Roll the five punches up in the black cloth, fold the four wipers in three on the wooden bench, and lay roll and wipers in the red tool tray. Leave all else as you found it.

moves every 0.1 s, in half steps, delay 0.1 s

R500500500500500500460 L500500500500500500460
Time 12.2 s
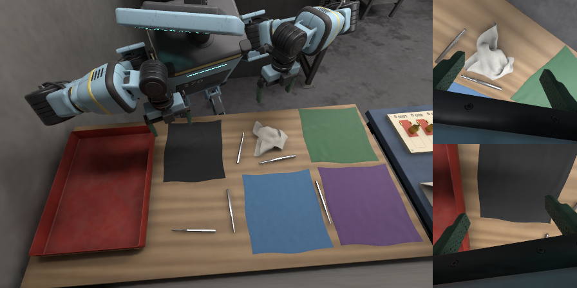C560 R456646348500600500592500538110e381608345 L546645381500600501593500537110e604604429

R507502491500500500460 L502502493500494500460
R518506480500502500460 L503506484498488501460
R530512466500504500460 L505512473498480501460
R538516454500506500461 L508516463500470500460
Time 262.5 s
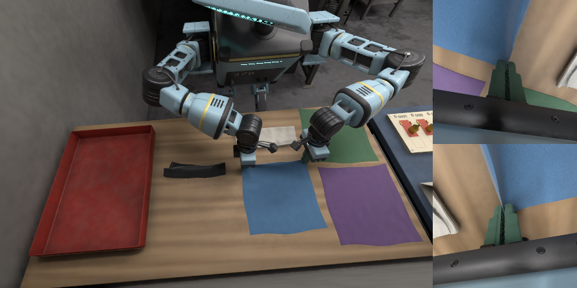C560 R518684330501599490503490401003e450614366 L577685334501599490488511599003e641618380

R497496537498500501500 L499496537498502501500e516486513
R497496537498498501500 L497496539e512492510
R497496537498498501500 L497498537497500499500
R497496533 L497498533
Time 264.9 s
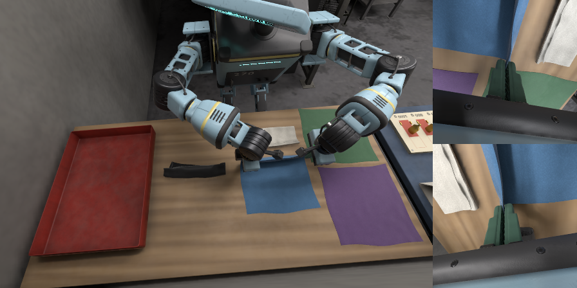C560 R519675329498597526507526404003e458616363 L577676334498597526493474596003e633618376

R503512461520498501500 L503512461518502502500
R503516463517498500500 L503518463518502502500
R503520467515498501500 L502522465515502501500
R500524472511498502500 L502522471511502500500
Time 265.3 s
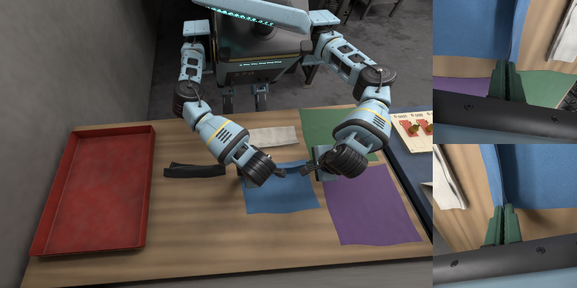C560 R519678321497592540509540409003e472623360 L578679325497592540495460592003e620624371

R502522476509498501500 L502522478509502501500
R501518480506498500500 L502518482507502502500
R500514487504498500500 L501514487506502500500
R500506494503500501500
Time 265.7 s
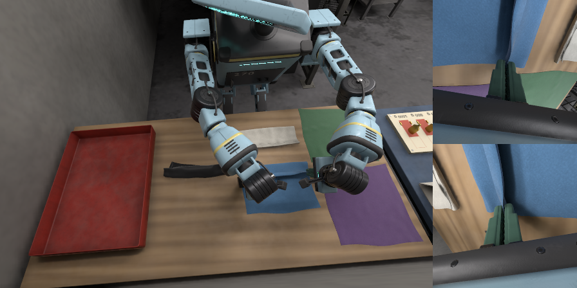C560 R520683316496589546511546412003e486631360 L578683321496589546497454589003e608630368

hold
hold
hold
hold
hold
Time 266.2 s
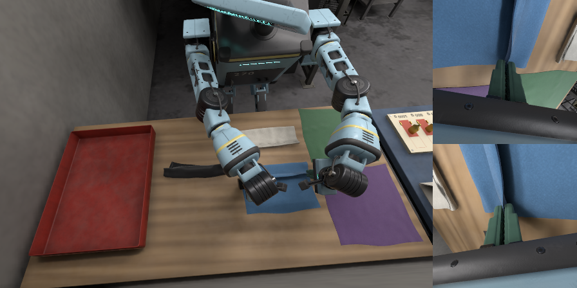C560 R520683316496588547510547412003e490633360 L578684320497588547497453588003e604632367

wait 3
R500500500500500500531 L501500497498500501531
R499500498497500499500 L501500497496500501500
R500500496496500500500 L500500496496500500500
R500500494494500500500 L500498496494500500500
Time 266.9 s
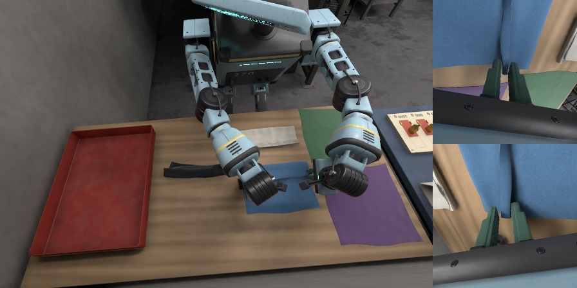C560 R520683316496589546510546412026e489632360 L578684320496589546497454589019e605631368

R500500496494500500500 L499500496496500500500
R499500498496500500500 L500500496497500499500
R501500497
R499500498
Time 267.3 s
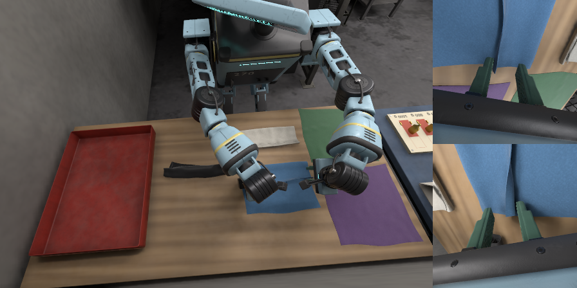C560 R520683315496591542510542410034e486631360 L578684319497590543497457590034e606631368

hold
hold
L500500500498500501500
R499502498494500500500 L501502497491498499500
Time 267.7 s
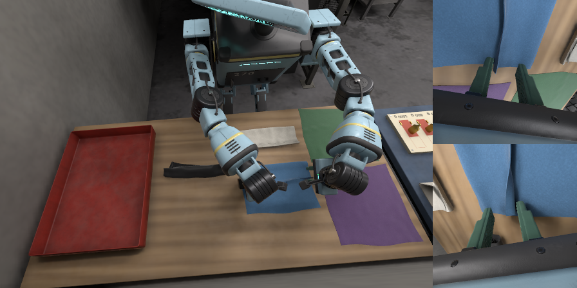C560 R520683315496591542510542410034e486631360 L578684319497590543497457590034e606631368

R500504496485502499500 L500504496487498499500
R500504494478504498500 L500504494480498497500
R501504491474504499500 L499504492473496497500
R501504491472502500500e450468503 L501504491471496498500e552472515
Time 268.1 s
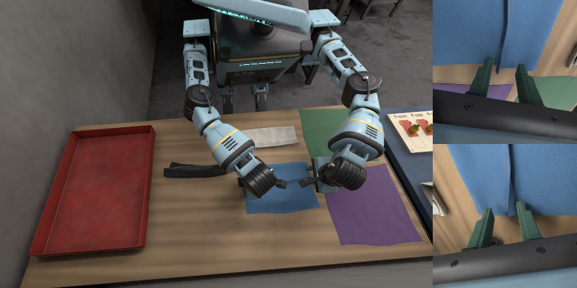C560 R520684314497594533509533406034e478628359 L578685318498594533495467594034e613628369

R501504491471502498500e453466507 L504506492471496498500
R501506491471502496500e452476507 L501506491471498498500
R501506491473500497500e459482509 L499506492472500500500
R501504487478500498500 L500506487478500499500
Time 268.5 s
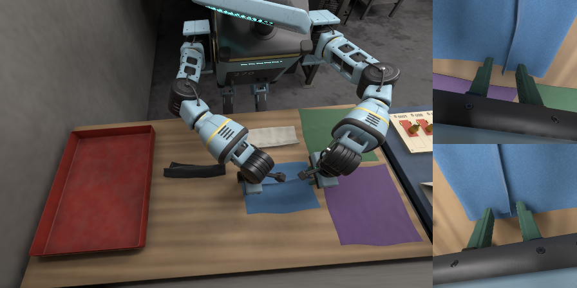C560 R520685312499599512508512401034e468621360 L578686316500599512492488599034e623623372

R503504484487500499500 L503504484487500499500
R502504482 L501504480494500500500
R500506483498500501500 L501506480
R501506485 L501506485
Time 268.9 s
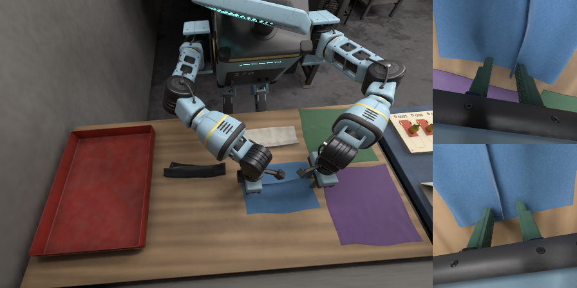C560 R520686309500600501508501400034e465620361 L579687313500600500493500600034e626622373

R501506487 L500504489
R502506489 L501504491
R501504491 L501504491
hold
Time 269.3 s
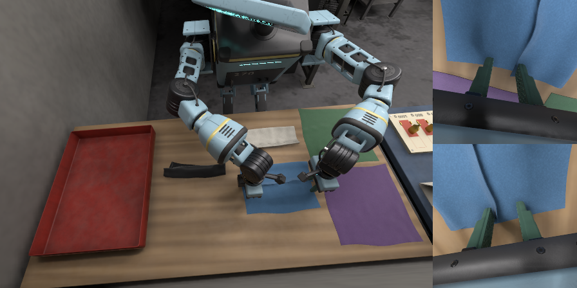C560 R520687306500600500508500400034e468622360 L579688310500600500493500600034e624624372

hold
L500500500
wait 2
R499494498 L499494498
R500488496 L499488496
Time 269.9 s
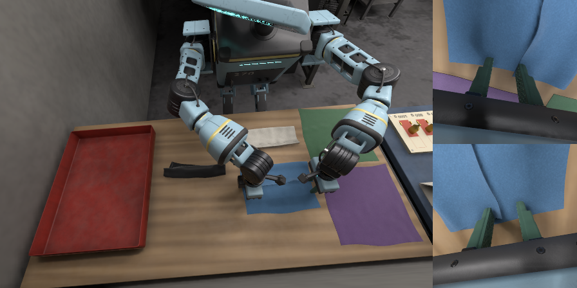C560 R520687305500600500508500400034e468622360 L579688309500600500493500600034e623624372

R502482493 L497482492
R500480489 L498482490
R502484482 L500484483
R502490478 L501488478
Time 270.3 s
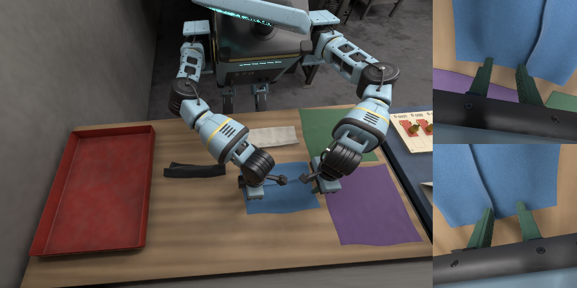C560 R521684303500600500508500400034e470621360 L578685308500600500492500600034e622623371

R502494482 L502494482
R500496489 L500496489
hold
L499498498
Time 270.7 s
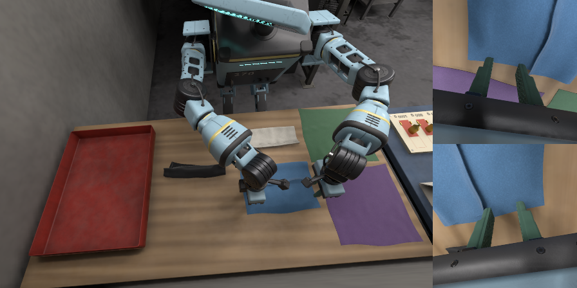C560 R521682300500600500508500400034e474622360 L579683304500600500493500600034e618623370

R502500499
hold
hold
B501500500
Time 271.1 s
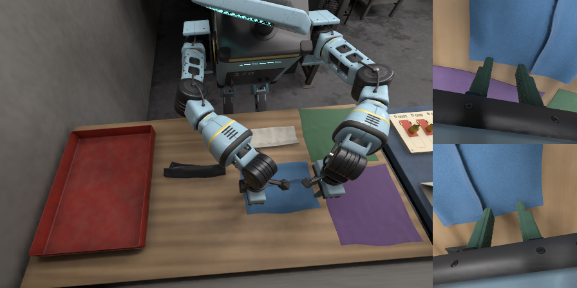C560 R521682300500600500508500400034e474622360 L579683304500600500493500600034e618623370

B509500501
B520500502
B527500502
B523500501
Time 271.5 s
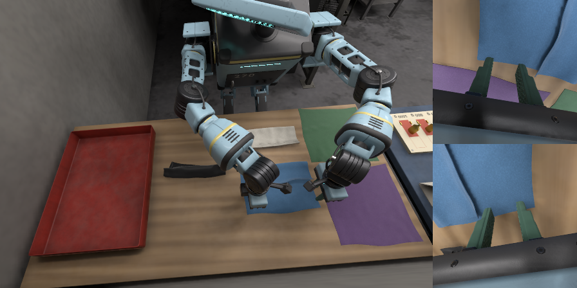C560 R522682294500600500508500400034e475622356 L580682299500600500492500600034e618623366

hold
hold
R499492509
hold
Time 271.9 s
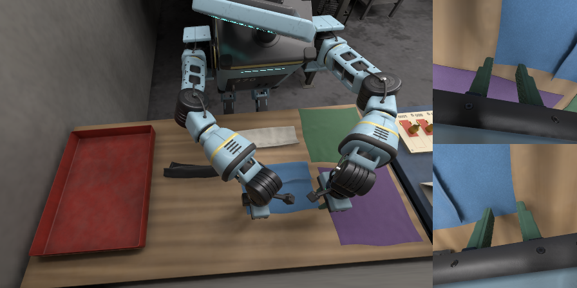C560 R522682290500600500508500400034e475622350 L580683295500600500492500600034e619623360

hold
hold
hold
hold
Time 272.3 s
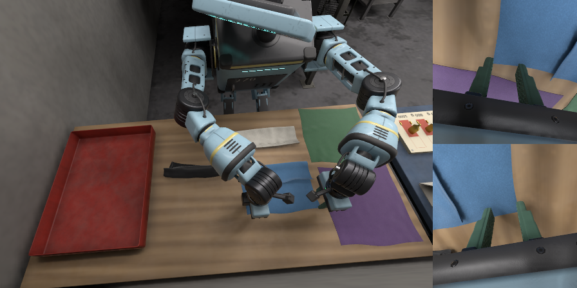C560 R522682290500600500508500400034e475622350 L580683294500600500492500600034e619623361

hold
R499506498 L499506498
R499510498502500499500 L499510498502500499500
R497516497 L499516498
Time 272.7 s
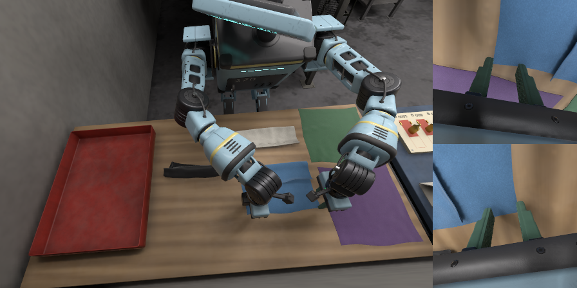C560 R522683290500600500508500400034e475622350 L580684294500600500492500600034e619623361

R496518495503502501500 L497520497503500501500
R496520495504502500500 L499522496504500500500
R499520496 L499522496
R499516496502500499500 L499516498502502499500
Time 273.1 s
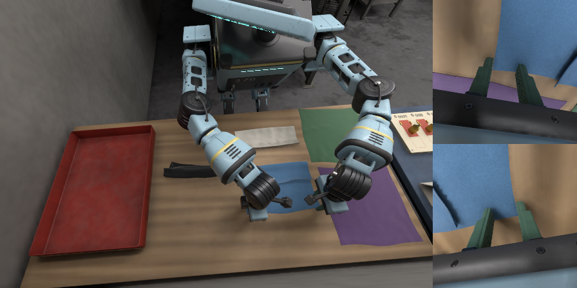C560 R522687289500600503508503400034e477625349 L580688294500600503492497600034e616626360

R499510496 L497508499
L499506498
hold
hold
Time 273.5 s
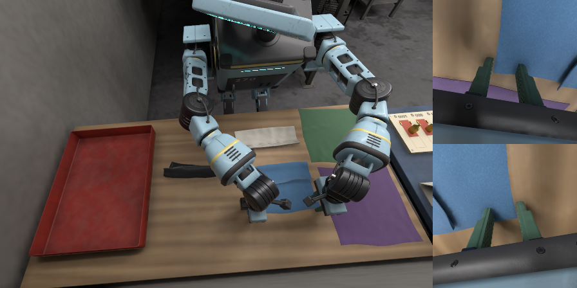C560 R521688288500600504507504400034e478627349 L580689293500600503493497600034e615628359

R499506498500500500497 L500504500500500500497
R499506498500500500497
R500506500500500500497 L499504498500500500497
hold
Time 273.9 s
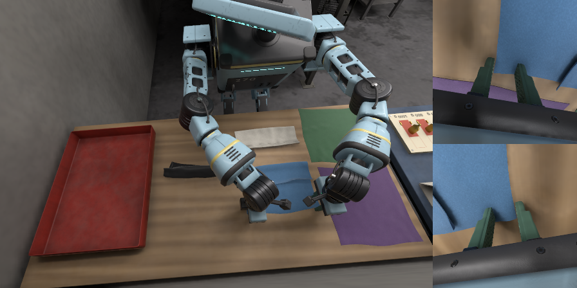C560 R521688288500600504507504400029e478627349 L580689294500600504493496600029e615628359

R499506498500500500497 L499506498500500500497
hold
R499506498500500500497 L502504499500500500497
hold
